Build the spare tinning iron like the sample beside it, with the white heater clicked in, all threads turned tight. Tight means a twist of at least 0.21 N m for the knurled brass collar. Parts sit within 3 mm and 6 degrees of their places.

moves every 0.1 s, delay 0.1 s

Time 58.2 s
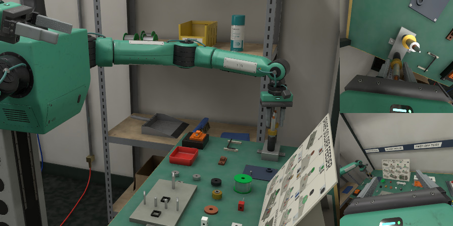C519 R448525441596529503502503400110e373588399 L600631586501600500400501500038e516568628

L499499501499443499500
L498499501499442499500
L498499500498442499500
L499499501498443498500
L499499501499444499500
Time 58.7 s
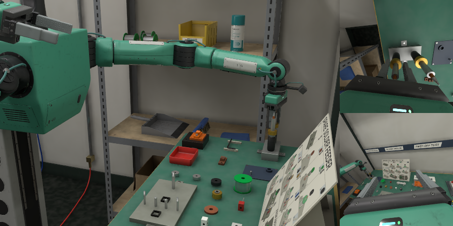C519 R448525441596529503502503400110e373588399 L599631586501600500450501413038e516568628

L499499501499444499500
L499499501499443499500
L499499502499443499500
L499499501498443499500
L499499501498443499500
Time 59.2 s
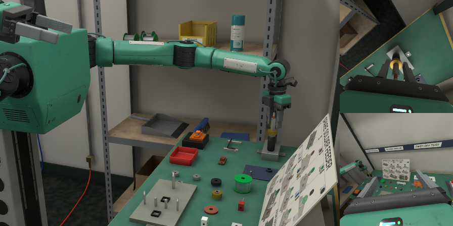C519 R448525441596529503502503400110e373588399 L600631586501600501549500413038e516568628

L499499501499442499500
L499499501499442499500
L498499501499444499500
L498499501499444499500
L499499501499442499500
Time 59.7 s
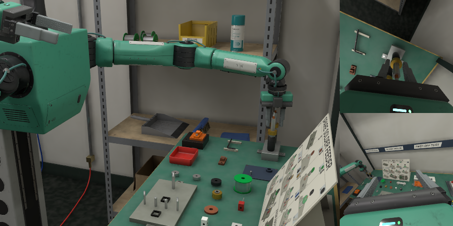C519 R448525441596529503502503400110e373588399 L600631586501600500599499487038e516569629

L499499501498443499500
L499499501498447499500
L499499501499466499500
L499499501500487500500
L498499501500498500500
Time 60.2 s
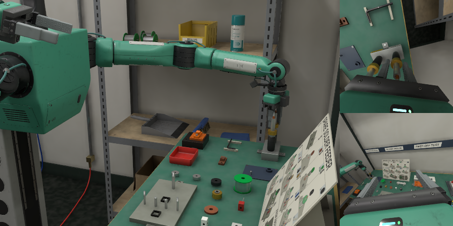C519 R448525441596529503502503400110e373588399 L600631586502600500570499572038e516569629

hold
L499499501
hold
hold
L499499501500523500493
L499499501501546501500
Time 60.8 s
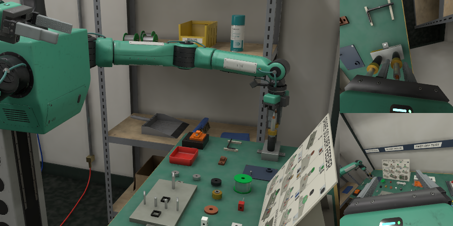C519 R448525441596529503502503400110e373588399 L600631586501600500570499572038e516569629

L498499501501556501500
L498499500501557501500
L499499501501557500500
L499499501502557500493
L499499502502556501500
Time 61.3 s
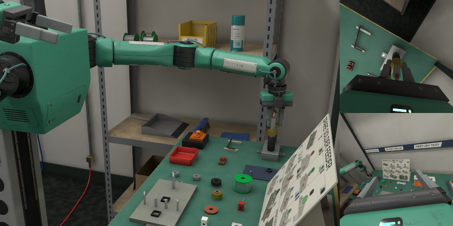C519 R448525441596529503502503400110e373588399 L599631586501600500599499486032e516569629

L500499501501557501493
L500499501501557501500
L500499501501557500500
L500499501502556500500
L500499501502557501500
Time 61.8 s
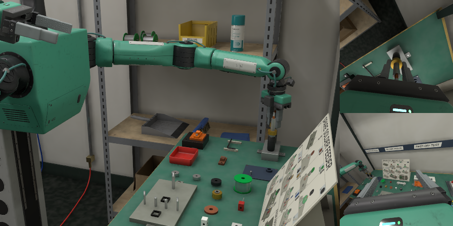C519 R448525441596529503502503400110e373588399 L599631586501600500539499408031e516569629

L500499501502557501500
L500499500502557500500
L500499500502557500500
L500499500502557500500
L500499500501557500500
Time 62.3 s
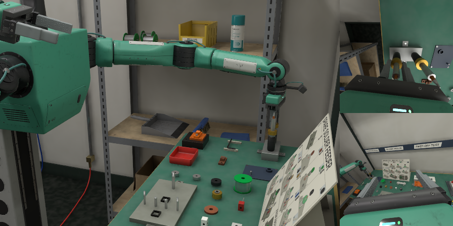C519 R448525442596529503502503400110e373588399 L599631587501600500441501419031e516569629

L500499499501557500500
L500499499501557500500
L500499499501557501500
L499499499501558501500
L499499499501557501500
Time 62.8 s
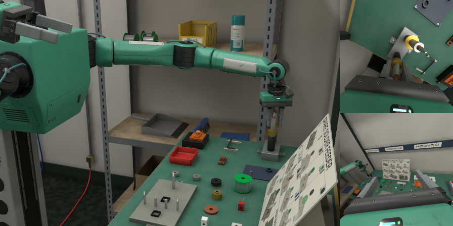C519 R448525442596529503502502400110e373588399 L599631587501600500400501509031e516569629

L499499499501557501500
L499499499502557501500
L499499499502557501500
L499499500502558501500
L498499500502558501500
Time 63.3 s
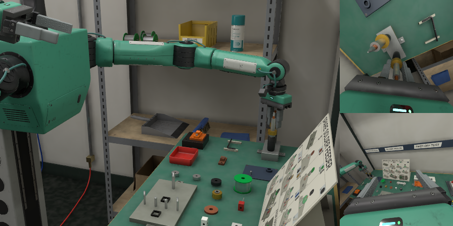C519 R448525442596529503502503400110e373588399 L600631587502600500457501590031e516569629

L498499500502550501510
L498499500501510501508
L498499500500469500500
L499499501499448499500
L499499502499443499500
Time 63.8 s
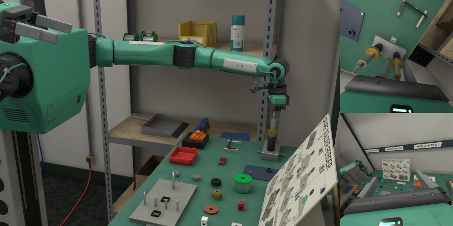C519 R448525441596529503502503400110e373588399 L599631586501600500496500600039e516569629

L499499502499443499500e501497495
L499499501499443499500
L499499501499443499500
L499500501498444499500
L499499501498443499500
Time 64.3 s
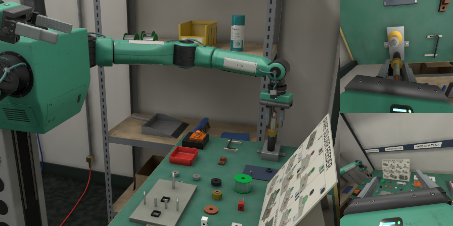C519 R448525441596529503502503400110e373588399 L600631586501600501417501556039e516568628

L499499501498443499500
L499499500499443499500
L499499501499443499500
L499499501499443499500
L498499501499443498500
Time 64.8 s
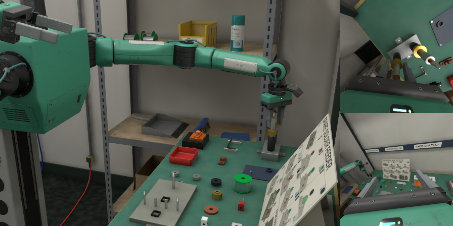C519 R448525441596529503502503400110e373588399 L600631586501600501415501448039e516568628

L498499500499443498500
L499499501498443499500
L499499502498443499500
L499499501499442499500
L499499501499443499500
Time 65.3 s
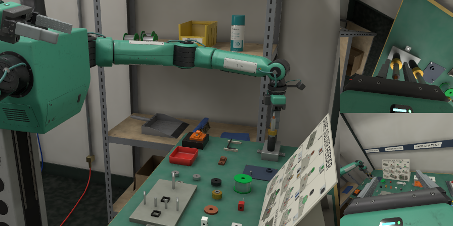C519 R448525441596529503502503400110e373588399 L600631587501600500502500400039e516568629

L499499501498443499500
L499499501498444499500
L499499501499443499500
L499499501499443499500
L499499501499443499500
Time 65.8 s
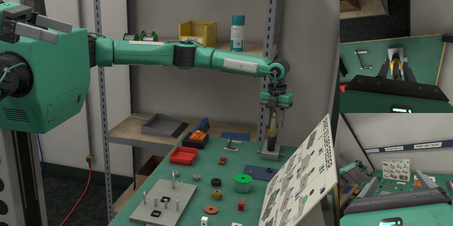C519 R448525441596529503502503400110e373588399 L600631587501600500587499450039e516569628

L498499501499443499500
L498499500498443499500
L499499501498443499500
L499499501499446499500
L499500501499466499500
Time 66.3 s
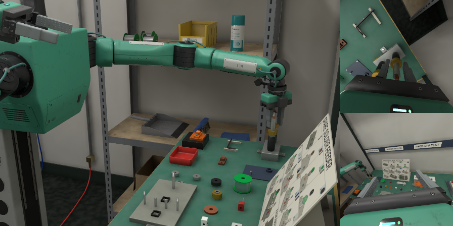C519 R448525441596529503502503400110e373588399 L600631586502600500591499540039e516569629

L498500501500487500500
L499499502500498500500
hold
L499499501500504500493
L498499500500523500500
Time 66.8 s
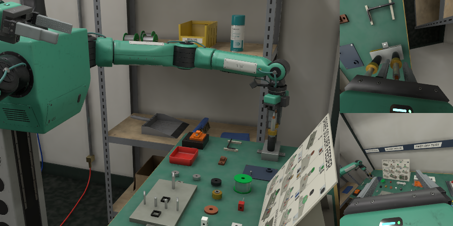C519 R448525441596529503502503400110e373588399 L600631587502600501568499574039e516569628

L499499501501544501493
L499499502501555501500
L499499502501557501493
L499499502501557501500
L500499502502556501500
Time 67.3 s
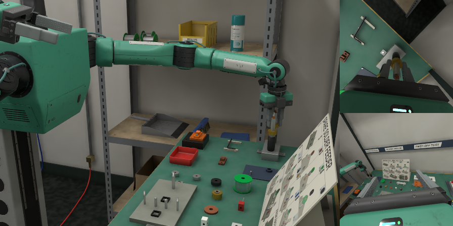C519 R448525441596529503502503400110e373588399 L599631586501600500598499519031e516569629

L500499502502557501500
L500499502502557501500
L500499502501558501500
L500499502501557501500
L501499502501558500500
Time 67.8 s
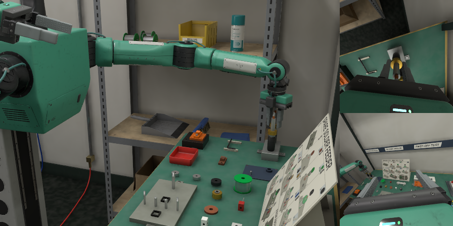C519 R448525441596529503502503400110e373588399 L599631586501600500567500426031e516569629

L501499501502558500500
L501499501502557500500
L501499501502557500500
L501499501502557500500
L501499501502557500500
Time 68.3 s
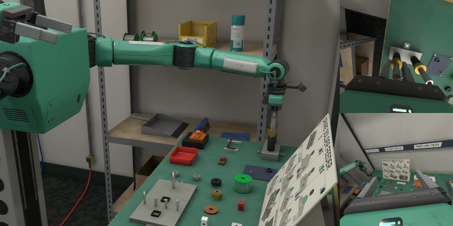C519 R448525441596529503502503400110e373588399 L599631587501600500460500408031e516569628

L501499501502556500500
L500499500501557500500
L500499500501557500500
L500499500501557500500
L500499500501558500500
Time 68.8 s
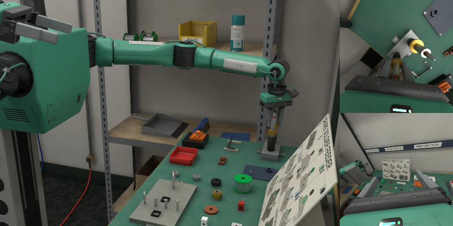C519 R448525441596529503502503400110e373588399 L599632587501600500401501487031e516569628

L500499500501558501500
L500499500501557501500
L500499500502557501500
L499499500502557501500
L499499500502557501500
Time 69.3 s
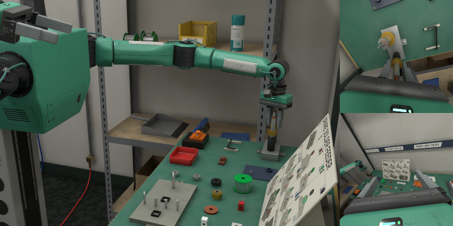C519 R448525441596529503502503400110e373588399 L600632587502600500439501579031e516569629

L499499501501557501500
L499499501502551501510
L499499501501512500507
L499499501500471500500
L499499501499449499500
